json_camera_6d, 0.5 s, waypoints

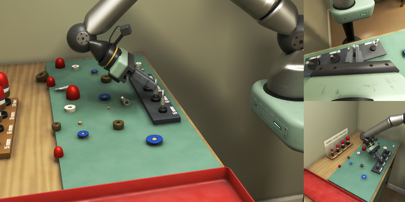R 0 -46 1317, 81 52 27, 4 41 -91, 7. Camera 1435, -1 -91 -41
{"arm": {"position": [0.000, -0.046, 1.317], "rotation": [0.587, -0.748, -0.311, 0.040, 0.410, -0.911], "gripper": 0.007}}

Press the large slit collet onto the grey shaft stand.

{"arm": {"position": [-0.001, -0.065, 1.309], "rotation": [0.590, -0.742, -0.317, 0.027, 0.411, -0.911], "gripper": 0.024}}
